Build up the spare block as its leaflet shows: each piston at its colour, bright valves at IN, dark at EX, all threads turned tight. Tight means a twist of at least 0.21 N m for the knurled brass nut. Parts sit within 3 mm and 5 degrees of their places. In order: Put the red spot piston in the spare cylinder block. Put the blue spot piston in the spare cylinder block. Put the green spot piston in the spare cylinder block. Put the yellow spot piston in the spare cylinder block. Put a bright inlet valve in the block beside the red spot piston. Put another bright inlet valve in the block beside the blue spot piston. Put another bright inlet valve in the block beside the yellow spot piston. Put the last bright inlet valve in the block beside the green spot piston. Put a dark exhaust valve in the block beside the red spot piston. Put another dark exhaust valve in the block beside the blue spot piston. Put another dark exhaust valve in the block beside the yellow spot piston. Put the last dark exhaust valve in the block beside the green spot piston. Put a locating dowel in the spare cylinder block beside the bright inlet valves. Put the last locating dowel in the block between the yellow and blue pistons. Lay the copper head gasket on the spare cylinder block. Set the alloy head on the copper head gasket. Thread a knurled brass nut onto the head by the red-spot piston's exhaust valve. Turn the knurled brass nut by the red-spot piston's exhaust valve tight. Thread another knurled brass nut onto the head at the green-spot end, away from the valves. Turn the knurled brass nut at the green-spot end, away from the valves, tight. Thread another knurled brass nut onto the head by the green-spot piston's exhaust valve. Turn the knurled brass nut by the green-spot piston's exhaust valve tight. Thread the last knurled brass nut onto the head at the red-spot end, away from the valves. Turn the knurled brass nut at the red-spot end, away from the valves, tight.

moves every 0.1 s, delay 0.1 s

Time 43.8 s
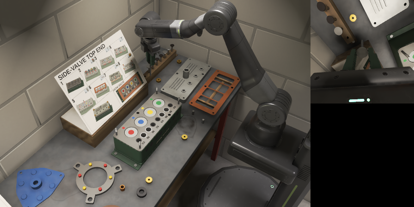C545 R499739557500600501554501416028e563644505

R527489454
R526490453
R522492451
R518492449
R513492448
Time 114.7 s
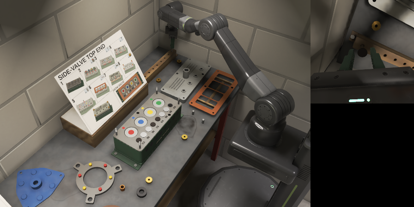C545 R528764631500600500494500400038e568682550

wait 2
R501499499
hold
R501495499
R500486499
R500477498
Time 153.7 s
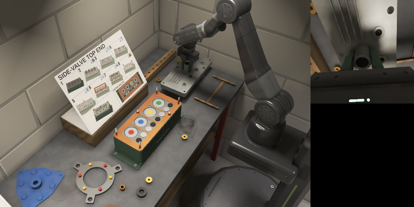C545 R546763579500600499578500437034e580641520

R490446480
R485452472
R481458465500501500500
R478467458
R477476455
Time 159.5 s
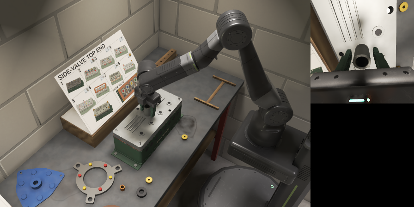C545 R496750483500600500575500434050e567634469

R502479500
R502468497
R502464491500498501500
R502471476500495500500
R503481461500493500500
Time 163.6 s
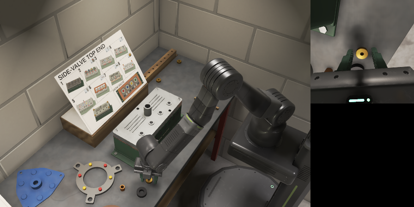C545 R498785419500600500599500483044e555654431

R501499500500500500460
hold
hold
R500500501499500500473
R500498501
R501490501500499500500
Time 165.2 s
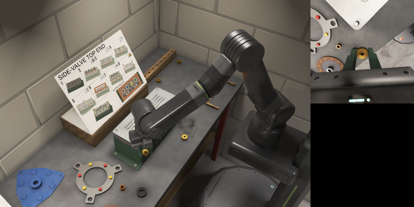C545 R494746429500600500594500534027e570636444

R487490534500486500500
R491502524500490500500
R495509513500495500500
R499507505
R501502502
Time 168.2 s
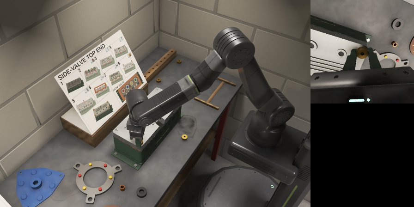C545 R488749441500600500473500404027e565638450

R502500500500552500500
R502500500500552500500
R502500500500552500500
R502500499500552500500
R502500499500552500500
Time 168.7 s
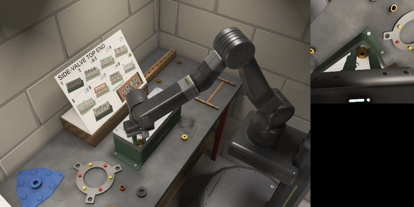C545 R489749441500600500405500469027e565638450

R502500499500552500500
R502500499499552500500
R502500499499552500500
R502500500500552500500
R502500500500548500500
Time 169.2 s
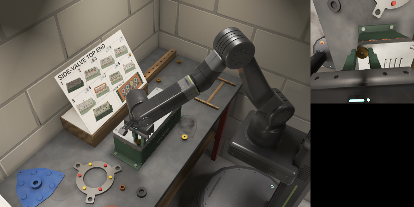C545 R489749441500600500421500562027e565638450

R502500500499530500500
R502500500499511500500
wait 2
R502500499500500500510
R502500499500500500508
hold
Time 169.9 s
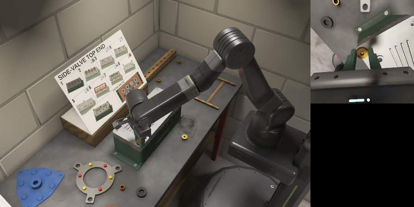C545 R489750441500600500449500586027e565638450

hold
R501499501500496500500
R501499501500476500500
R501499501500456500500
R501499500500447500500
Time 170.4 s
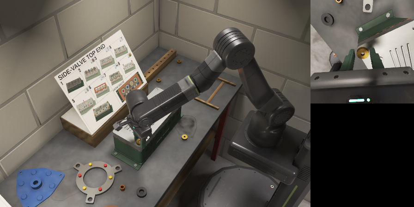C545 R489750441500600500436500577035e565638450

R501499500500445500500
R501499501500445500500
R501499501500445500500
R501499500500445500500
R502499500500445500500
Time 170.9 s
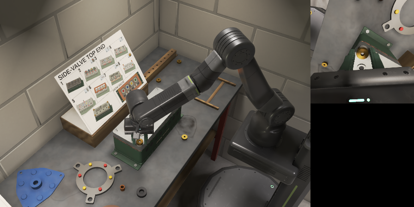C545 R489750441500600500401500485035e565638450

R502499500500446500500
R501499501500446500500
R501499501500445500500
R501499500500445500500
R501499500500445500500
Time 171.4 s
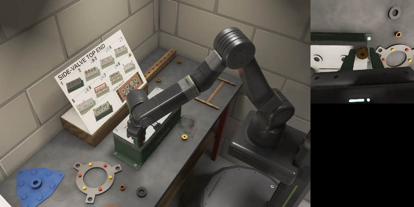C545 R489750441500600500463500407035e565638450

R501499500500445500500
R501499501500445500500
R501499501500445500500
R501499500500445500500
R501499500500445500500
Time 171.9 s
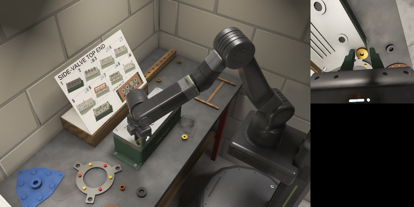C545 R489750441500600500562500422035e565638450

R501499500500445500500
R501499501500445501500
R501499501500445501500
R502499500500446500500
R501499500500446500500
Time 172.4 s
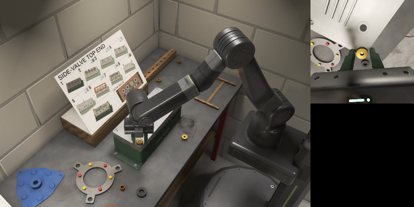C545 R489749441500600500599500515035e565638450

R501499500500445500500
R501499501500445501500
R501499500500445501500
R501499500500445500500
R501499500500449500500
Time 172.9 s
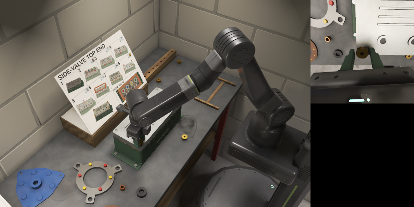C545 R489749441500600500537500593035e565638450

R501499501500468500500
hold
hold
hold
R501499500500500500465
hold
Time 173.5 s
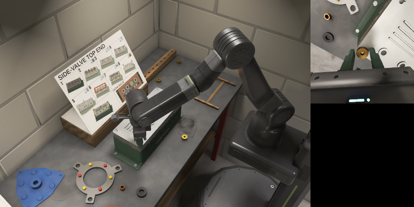C545 R489749441500600500488500599035e565638450

hold
hold
hold
hold
R502500500500513501500
R502500500500535501500
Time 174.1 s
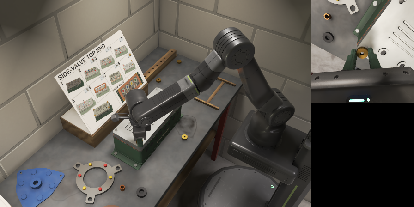C545 R489749441501600500488500599027e565638450

R502500500500550500500
R502500500500554500500
R502500500499555500500
R502500500499555500500
R502500500500555500500
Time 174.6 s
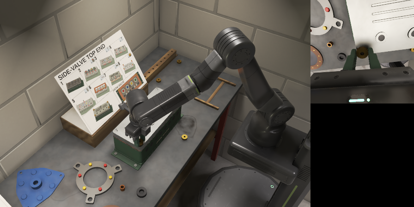C545 R489749441500600500568500573027e565638450

R502500500500555500500
R502500500499555500500
R502500500499555500500
R502500500500555500500
R502500500500555500500
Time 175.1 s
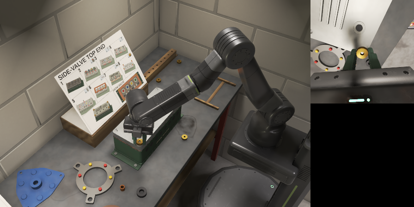C545 R489749441500600500597500478027e565638450

R502500500500555500500
R502500500500555500500
R502500500500555500500
R502500500500555500500
R502500500500555500500
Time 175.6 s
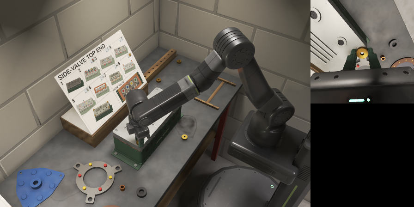C545 R488749441500600500529500404027e565638450

R502500500500555500500
R502500500500555500500
R502500500500555500500
R502500500500555500500
R502500500500555500500
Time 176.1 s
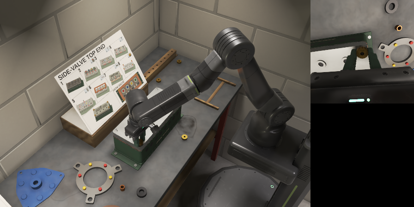C545 R488750441500600500432500427027e565638450

R502500499500555500500
R502500499500555500500
R502500499500555500500
R502500499500555500500
R502500499500555500500
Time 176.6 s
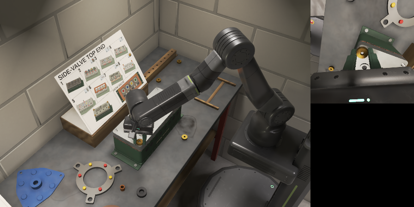C545 R489750441500600500403500522027e565638450

R502500499500555500500
R502500500500542500500
R502500500500520500500
hold
hold
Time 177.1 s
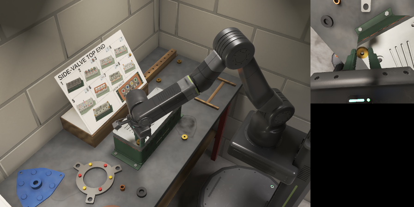C545 R489750441500600500448500586027e565638450

R502500499500500500510
R502500499500500500508
hold
hold
R501499501500495500500
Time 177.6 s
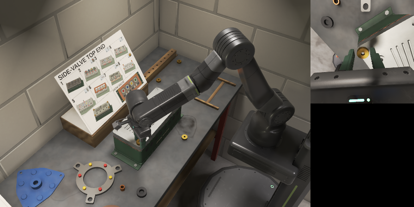C545 R489750441500600500449500586036e565638449

R501499501500476500500
R501499501500456500500
R501499500500447500500
R501499500499446500500
R501499501499445500500
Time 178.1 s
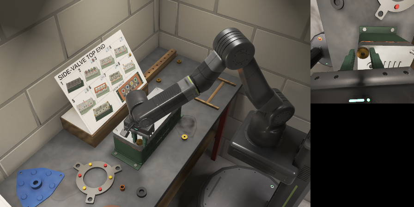C545 R489750441500600500407500536035e565638449

R501499501500445500500
R501499500500445500500
R501499500500445500500
R501499501500445500500
R501499501500445500500
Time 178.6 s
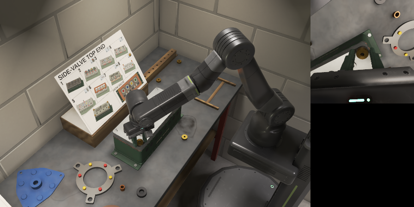C545 R489750441500600500422500437035e565638450

R501499500500445500500
R501499500500445500500
R501499500500445500500
R501500501500446500500
R502500501500446500500
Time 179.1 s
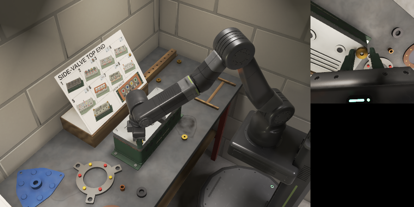C545 R489750441500600500515500401035e565638450

R502499500500445500500
R501499500500445500500
R501499500500445500500
R501499501500445500500
R501499501500445500500
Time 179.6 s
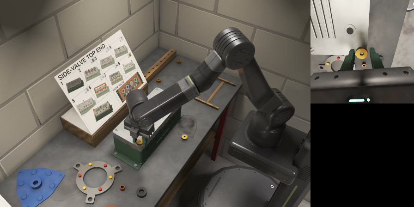C545 R489750441500600500593500463035e565638450

R501499500500445500500
R501499500500445500500
R501499500500445500500
R501499501500445500500
R501499501500445500500
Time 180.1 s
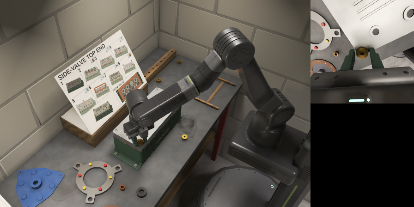C545 R489750441500600500578500562035e565638450

R501499500500445500500
R501500500500446500500
R502500500499449500500
R502499501499468500500
hold
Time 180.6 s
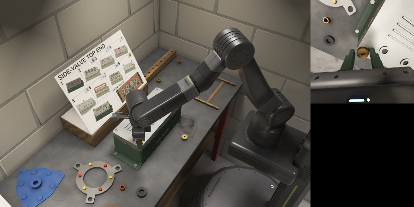C545 R489750441501600500492500600035e565638450

R501499500
R501499500500500500500
hold
R501499500500500501465
hold
hold
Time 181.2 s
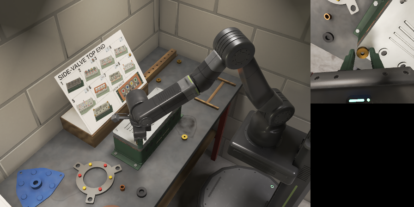C545 R489750441500600500488500599035e565638450

hold
hold
hold
R501499500500504500500
R501499500500523500500
R501500500500544500500
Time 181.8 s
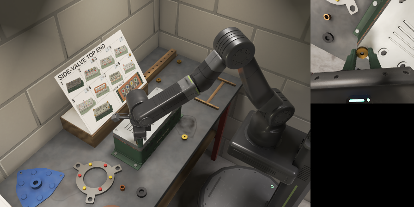C545 R489750441500600500491500600027e565638450

R501500500500553500500
R501500500500555500500
R501500500500555500500
R501500500500555500500
R501500500500555500500
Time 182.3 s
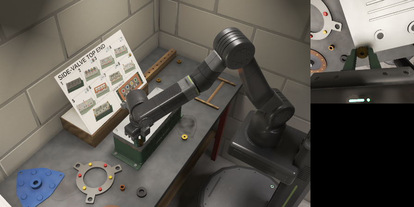C545 R489750441500600500575500566027e565638450

R502500500500555500500
R502500501500555500500
R502500501500555500500
R502500501500555500500
R502500501500555500500
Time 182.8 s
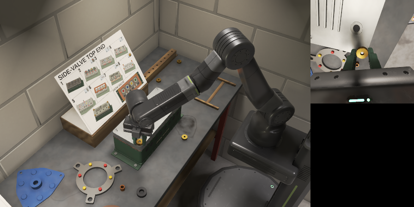C545 R488750441500600500595500468027e565638450

R502500500500555500500
R503500500500555500500
R503500500500555500500
R503500500500555500500
R503500500500555500500
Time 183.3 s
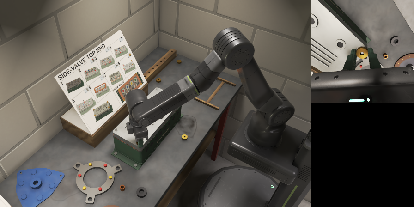C545 R488750441500600500519500402027e565638450

R503500500500555500500
R503500500500555500500
R503500500500555500500
R503500500500555500500
R502500499500555500500
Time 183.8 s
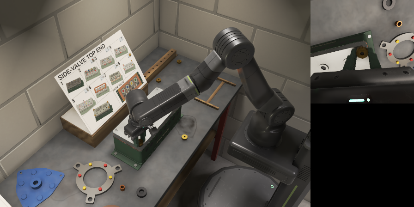C545 R488750442500600500425500434027e565638450

R502500499500555500500
R502500499499555500500
R502500499499555500500
R502500499500555500500
R501500499500555500500
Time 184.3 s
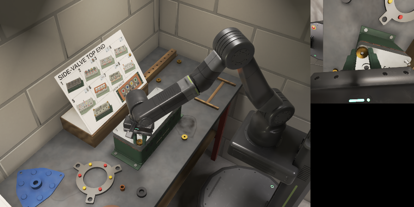C545 R489750442500600500405500533027e565638450

R501500499500551500500
R501500499500531501500
R501500499500511501500
hold
hold
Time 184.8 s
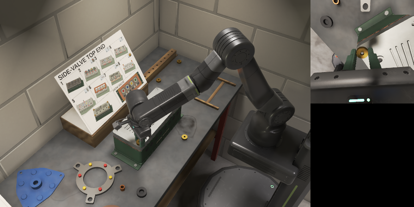C545 R489750441500600500449500586027e565638450

R501500500500499500510
R501500500500499500508
hold
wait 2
R501499500
R501498500499496500500
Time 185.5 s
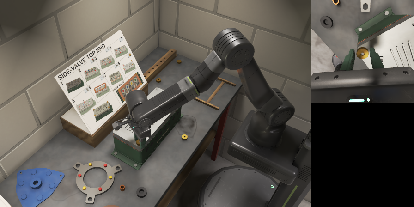C545 R489750441500600501449500586035e564639449

R501499500499477500500
R501499501500456501500
R501499501500447501500
R502499500500445500500
R501499500500445500500
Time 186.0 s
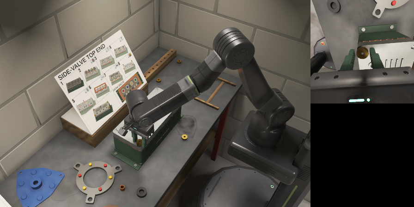C545 R489750441500600500411500546035e565638450

R501499500500445500500
R501499501500445500500
R501500501500445500500
R501500501500445500500
R501499500500445500500
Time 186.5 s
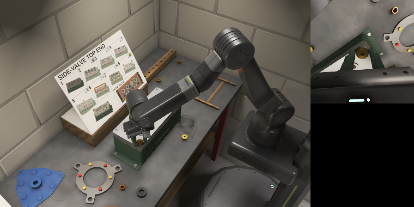C545 R489750441500600500416500446035e565638450

R501499500500446500500
R501499500500446500500
R502499500500445500500
R502499500500445500500
R501499501500445500500
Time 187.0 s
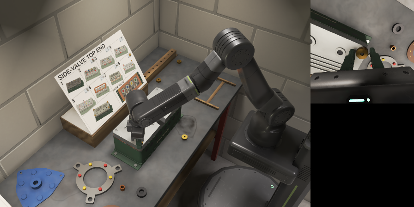C545 R489750441500600500504500400035e565638450

R501499501500445500500
R501499501500445500500
R501499500500445500500
R501499500500445501500
R501499500500445501500
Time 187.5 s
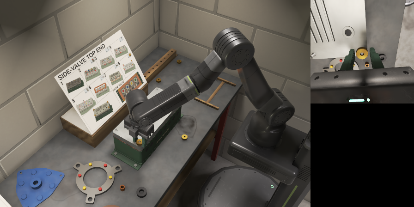C545 R489750441500600500589500454035e565639450

R501499500500445500500
R501500500500445500500
R501500501500445500500
R502499501500445500500
R501499501500446500500
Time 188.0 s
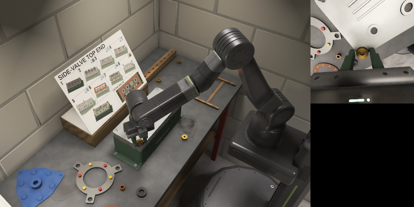C545 R489750441500600500584500554035e565638450

R501499500500446500500
R501499500500445500500
R501499500500449500500
R501499501500468500500
hold
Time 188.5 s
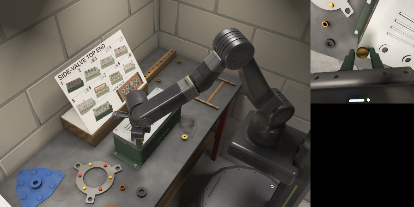C545 R489750441500600500498500600035e564639449

hold
hold
R501499500500500500465
hold
hold
hold
